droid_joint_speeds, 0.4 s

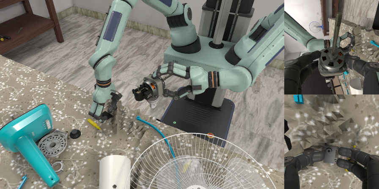R joints 0 46 -11 82 -31 53 -4, 699 -323 27, 10 -2 -100, 99 -12 10, 29, tips 0 -28 160, 15 24 160, -15 23 160. L joints -5 37 5 110 77 53 -161, 623 -100 242, 26 -94 -24, -6 23 -97, 61, tips 0 43 176, 15 -37 178, -15 -44 178. Torso joints 416. Camera 1224 128 777, -65 -33 -68, -45 90 -1

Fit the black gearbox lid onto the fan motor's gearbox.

[-0.05, 0.00, -0.01, 0.01, 0.00, 0.01, 0.04, 0.91, 0.000, 0.000, 0.000, 0.000, 0.000, 0.000, 0.000, 0.000, 0.000, 0.00, 0.00, 0.00, 0.00, 0.00, 0.00, 0.00, 0.69, 0.000, 0.000, 0.000, 0.000, 0.000, 0.000, 0.000, 0.000, 0.000, 0.000]
